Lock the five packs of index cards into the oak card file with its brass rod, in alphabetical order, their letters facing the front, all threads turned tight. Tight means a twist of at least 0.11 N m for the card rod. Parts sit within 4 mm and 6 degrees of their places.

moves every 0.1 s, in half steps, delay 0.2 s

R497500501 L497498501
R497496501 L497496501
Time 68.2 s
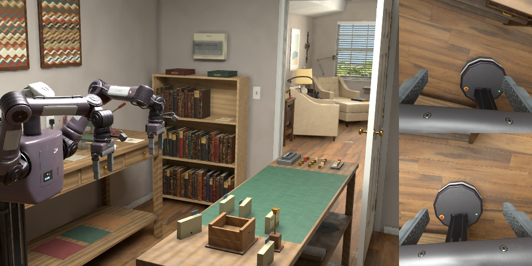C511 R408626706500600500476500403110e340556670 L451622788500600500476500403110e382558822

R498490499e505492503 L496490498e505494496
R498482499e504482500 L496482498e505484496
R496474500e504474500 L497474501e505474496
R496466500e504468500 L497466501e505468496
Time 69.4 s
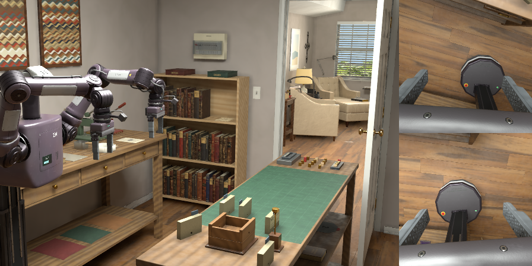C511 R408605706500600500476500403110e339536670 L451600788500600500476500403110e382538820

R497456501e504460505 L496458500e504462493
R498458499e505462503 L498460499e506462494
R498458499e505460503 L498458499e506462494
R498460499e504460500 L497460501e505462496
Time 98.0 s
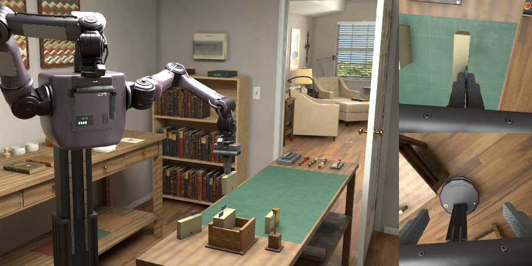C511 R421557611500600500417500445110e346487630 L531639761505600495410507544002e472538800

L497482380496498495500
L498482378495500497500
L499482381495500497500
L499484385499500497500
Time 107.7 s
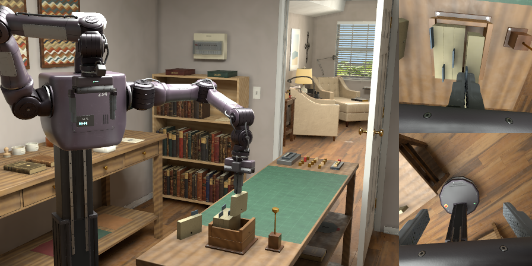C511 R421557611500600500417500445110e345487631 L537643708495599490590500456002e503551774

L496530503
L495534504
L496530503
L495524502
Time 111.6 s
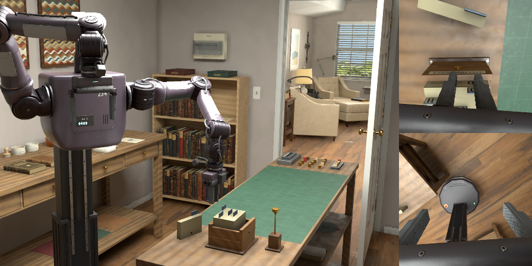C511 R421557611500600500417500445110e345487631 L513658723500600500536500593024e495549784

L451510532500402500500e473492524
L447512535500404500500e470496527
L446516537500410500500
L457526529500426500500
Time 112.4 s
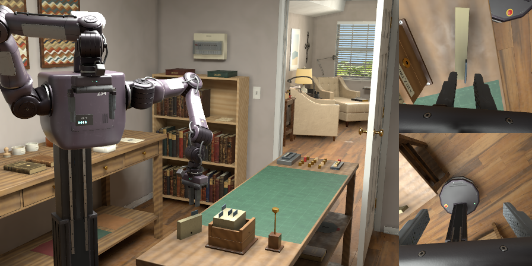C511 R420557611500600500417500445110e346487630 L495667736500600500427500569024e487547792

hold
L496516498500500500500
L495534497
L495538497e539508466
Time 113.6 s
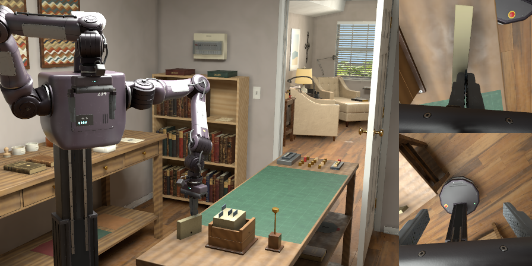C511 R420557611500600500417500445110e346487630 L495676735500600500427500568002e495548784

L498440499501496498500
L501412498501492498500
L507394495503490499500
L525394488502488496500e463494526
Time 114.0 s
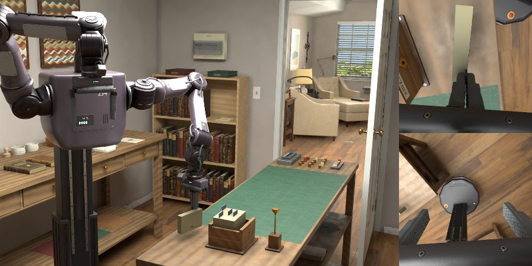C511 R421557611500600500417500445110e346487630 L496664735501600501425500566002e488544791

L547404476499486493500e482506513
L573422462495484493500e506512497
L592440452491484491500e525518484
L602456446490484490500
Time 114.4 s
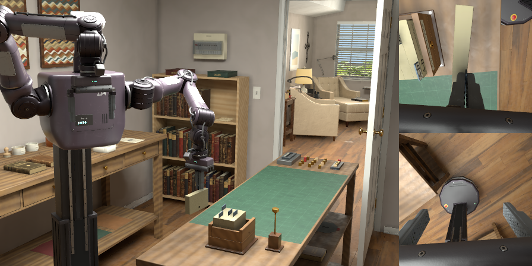C511 R420557611500600500417500445110e346487630 L506643730505600500418504557002e483544794

L605468446490484490500
L603472445491486491500
L598474449495488493500
L584492459504492500500
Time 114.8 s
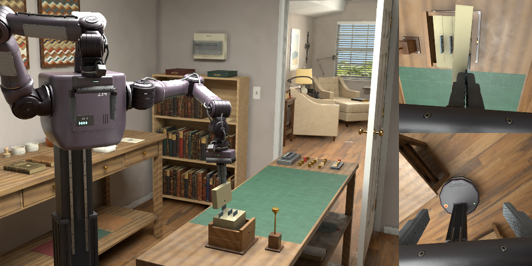C511 R421557611500600500417500445110e346487631 L530635718511599494412513546002e493547787

L565514469515494506500
L535534482520498509500
L511542497519500511500
L498526504512500507500
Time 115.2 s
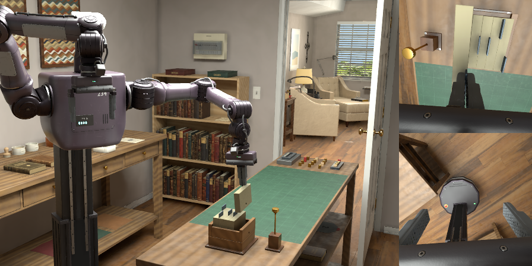C511 R421557611500600500417500445110e345487631 L544638710508600504410505543002e506551771

hold
hold
hold
L497512501
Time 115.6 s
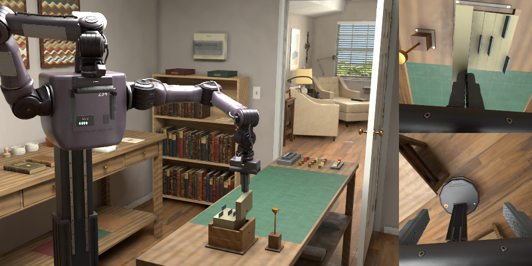C511 R420557611500600500417500445110e345487631 L545642711504599509410500543002e508553766

L498526499
L496530500
L492526502
L492524502
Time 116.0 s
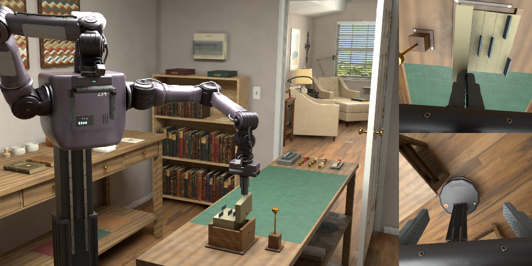C511 R421557611500600500417500445110e345487631 L545647711504599509410500543002e509553765

L495524502
L494520499
L494518494
L498522499496500503500
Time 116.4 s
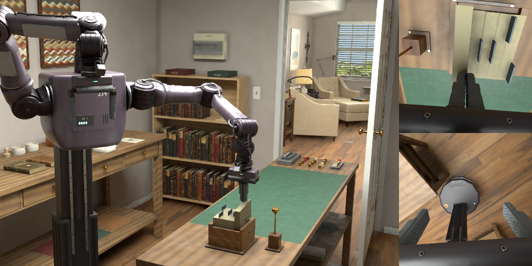C511 R420557611500600500417500445110e345487631 L544652711505599509410500543002e509555764

L502526505491500504500
L502530508489500503500
L501534510489500503500
L501528507491500504500
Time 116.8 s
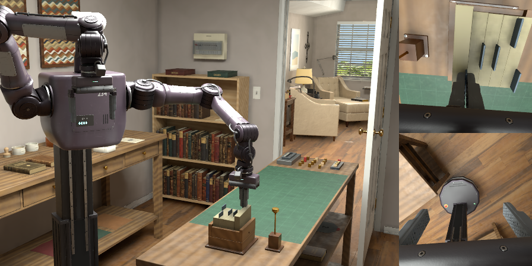C511 R421557611500600500417500445110e345487631 L544659711502600504410500543002e509555765

L498520504496500503513
L497510501
L497502501
hold
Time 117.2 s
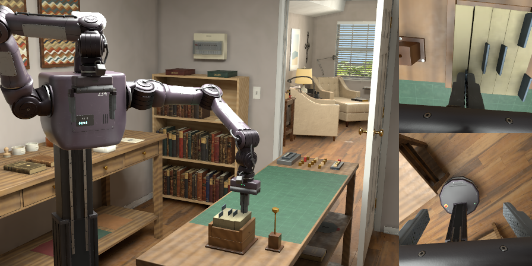C511 R421557611500600500417500445110e345487631 L545664712500600500410500543003e509556764

hold
hold
L497470501501502498500
L501444498504510493500
L522438489515534476500
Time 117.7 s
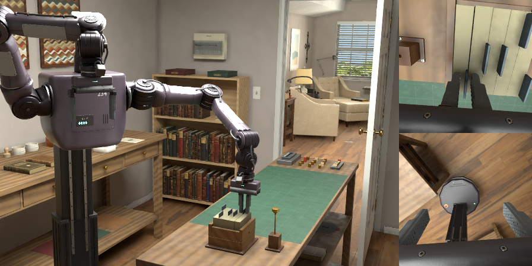C511 R421557611500600500417500445110e345487631 L545664712500600501410500544015e509555765

L545444479529558459529
L557460467536570451500e520504459
L563476459538572448500
L567480457536572447500
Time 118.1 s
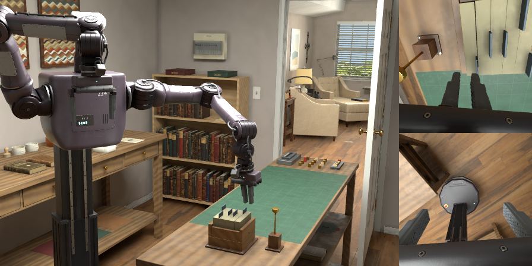C511 R420557611500600500417500445110e345487631 L552651709524596512429509570015e510555762

L561482458534568450500
L552488467526556460500
L538498473521542470500
L519502485511522483500
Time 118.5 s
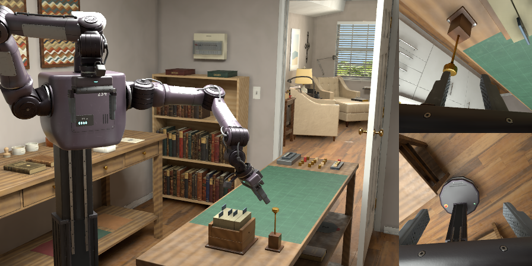C511 R421557611500600500417500445110e345487631 L567647699564576511478504598044e511557758

hold
hold
hold
hold
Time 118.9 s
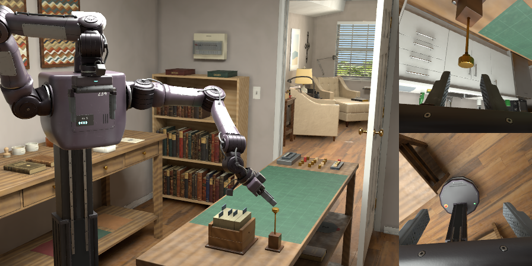C511 R421557611500600500417500445110e345487631 L571648696573568507492498600044e512557757

hold
hold
hold
hold
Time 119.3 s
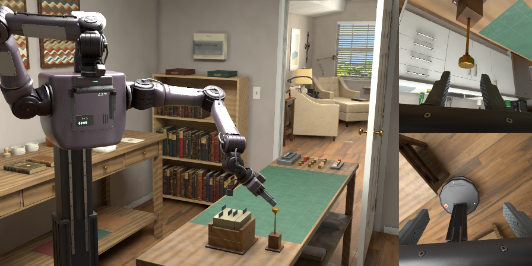C511 R421557611500600500417500445110e345487631 L571648696573568507492499600044e512557758

L504516502498500499500
L512532502
L514536503498502499500
L515528501498502499460
L506516501500500500460
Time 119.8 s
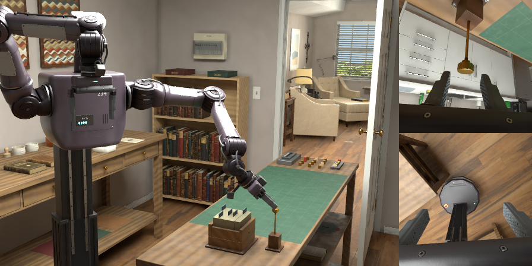C511 R420557611500600500417500445110e345487631 L573653696573568506492500600044e512559756

L499502502500500500460
hold
L496496500498500499460
hold
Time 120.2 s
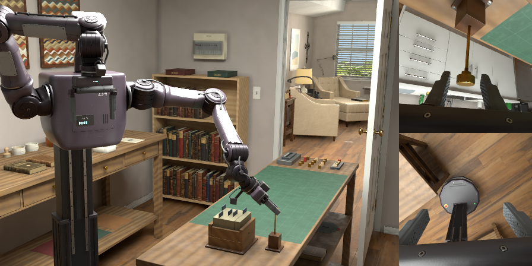C511 R421557611500600500417500445110e345487631 L575656697573568505493500600033e512559755

L497492501500500500500
L497470501
L497444501
L496422500496498500500
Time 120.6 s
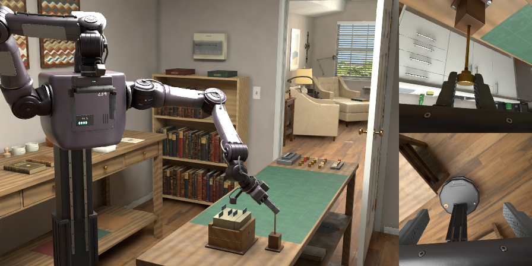C511 R421557611500600500417500445110e345487631 L575655697573568505493500600025e512559756

L490418501489492499500
L467444510466474500500
L444478519440454501500
L435504524428446502500
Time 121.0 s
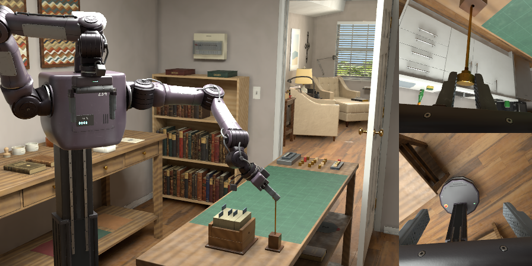C511 R420557611500600500417500445110e345487631 L573640697573569504487508599025e509554764

L434514521425444504500
L437518520425442507500
L439518519426440510500
L440516518425440512500e473490538
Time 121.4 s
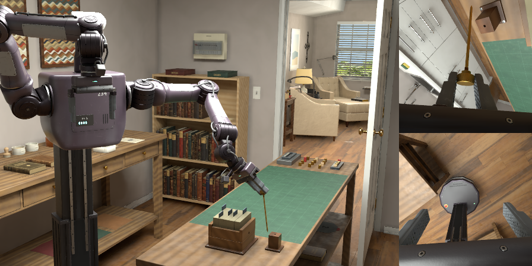C511 R420557611500600500417500445110e345487631 L559641702571571495450555567025e503551775

L441514516426440514500
L443514517428440515500
L441516520429440518500
L440516518428442520500
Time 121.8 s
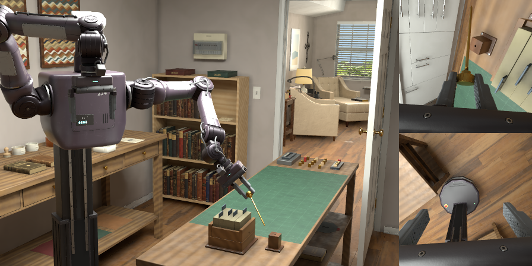C511 R421557611500600500417500445110e345487630 L547645705568572486427568500025e497548783

L438516518428442523500
L432516520432440524500
L428518523436442525500
L436518522447454521500e505488496
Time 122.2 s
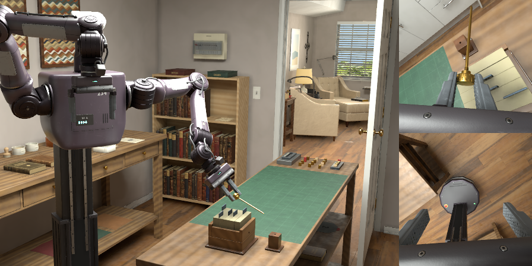C511 R420557611500600500417500445110e346487630 L534649710564573477434538435025e492545788

L447514519460466515500e518494480
L467508510480482507500e515500485
L488500500495496502500
hold
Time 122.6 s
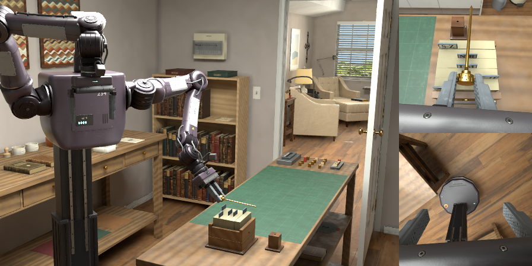C511 R420557611500600500417500445110e346487631 L521653715561574471456501410025e494544786

hold
hold
hold
hold
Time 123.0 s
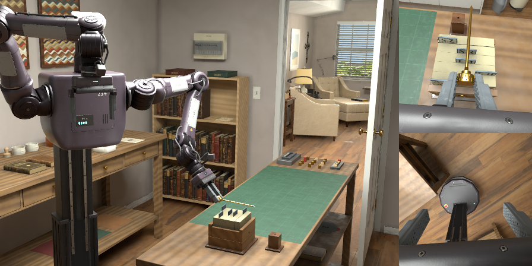C511 R421557611500600500417500445110e346487631 L521653714561573470456500410025e494544786

hold
hold
B497500500
B488502500
L496496503 B475504500
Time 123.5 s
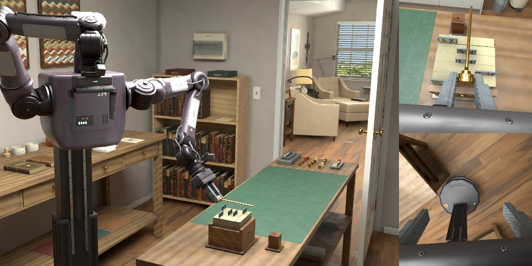C511 R421557611500600500417500445110e345487631 L521653714561573471456500410025e493544786

B463506500
B453508500
B446509500
B441509501
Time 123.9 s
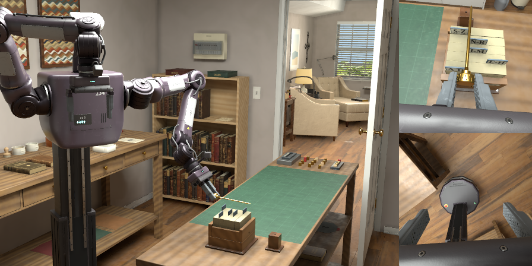C511 R414557625500600500417500445110e338487645 L514653728561573471456500410025e487543800

B440510501
B442510500
B447509500
B453507500
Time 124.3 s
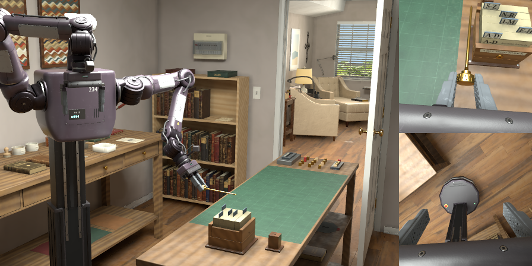C511 R403556651500600500417500445110e328487670 L503653754561573470456500410025e476544825

B461506500
B472505500
B485503500
hold
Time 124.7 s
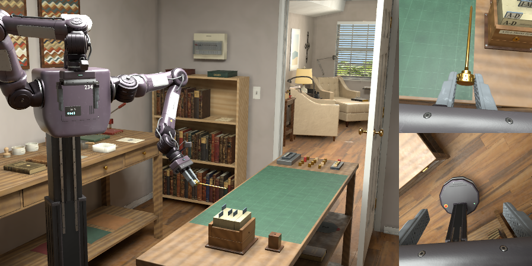C511 R395556668500600500417500445110e321487686 L495653770561573470456500410025e469544841

hold
hold
hold
hold
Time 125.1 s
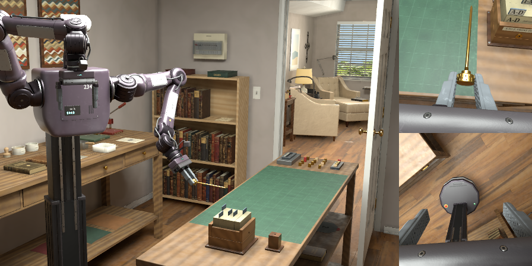C511 R396557666500600500417500445110e321487687 L496653770561574471456500410025e468544842

hold
hold
hold
hold
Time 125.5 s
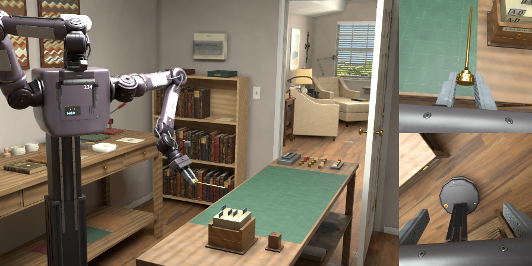C511 R395556668500600500417500445110e320487687 L495653771561573471456500410025e468543842

hold
L486506476
L470514454
L462520432499498497500
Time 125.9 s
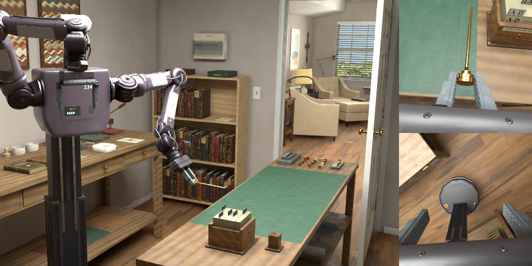C511 R395557667500600500417500445110e321487687 L494654769561573471456500410025e470545841

R495498502 L456524414497498496500
L453526406
L455528407499500497500
L458536413
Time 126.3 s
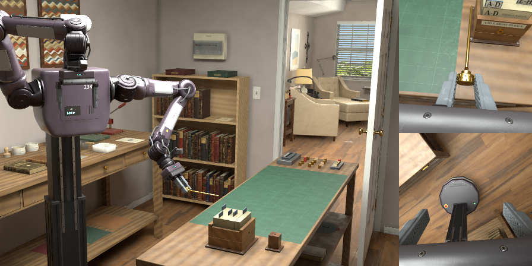C511 R395557668500600500417500445110e320487687 L486659751563572471457500410025e482561822

L464548424499500497500
L482564449
L503576474
L512568491
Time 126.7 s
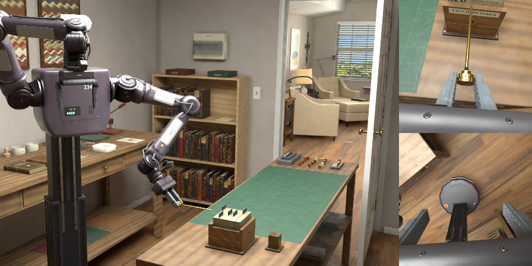C511 R395557667500600500417500445110e320487687 L480671734564571471458501409025e485576803

L511548497499500502500
L505524498
hold
R496500500 L497498501
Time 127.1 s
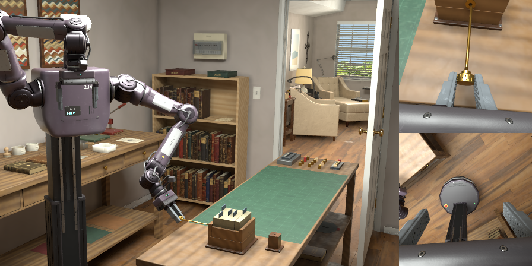C511 R395556668500600500417500445110e320487687 L483683732564571470458500409025e483582801

hold
hold
L499496502
L502496501
L508496498
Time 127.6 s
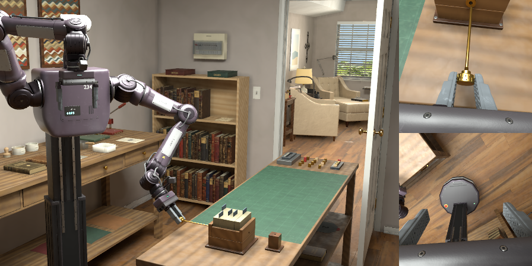C511 R395557667500600500417500445110e320487687 L483683732564571471458500409025e483582801

L512498495
L515498492
L519498490496500500500
L528498486485500506500
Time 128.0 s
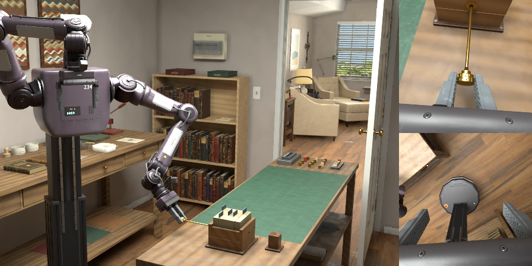C511 R395557668500600500417500445110e320487687 L485683731564571470458500409025e483582803

L536496481471500511500
L540496476452500522500
L544496474435500531500
L546496475426500535500
